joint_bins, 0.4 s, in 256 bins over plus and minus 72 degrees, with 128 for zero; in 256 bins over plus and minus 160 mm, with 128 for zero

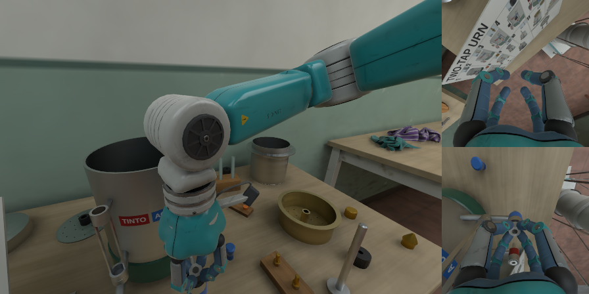R joints 69 37 -85 119 -111 80 149, 316 -100 141, 0 0 -100, -63 78 0, 13, tips 0 -14 123, 12 0 123, 0 13 123, -14 0 123. L joints 60 88 -49 125 -80 91 -43, 354 353 332, 0 -1 -100, -10 -100 1, 30, tips 0 22 123, 22 0 123, 0 -22 123, -22 0 123. Torso joints 505. Base. Camera 156 -47 398, 80 -48 -35, -51 -86 0

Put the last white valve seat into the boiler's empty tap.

127 128 127 127 127 128 128 0 128 128 128 128 128 128 128 128 128 128 128 128 128 128 128 128 128 128 128 61 128 128 128 128 128 128 128 128 128 128 128 128 128 128 128 128
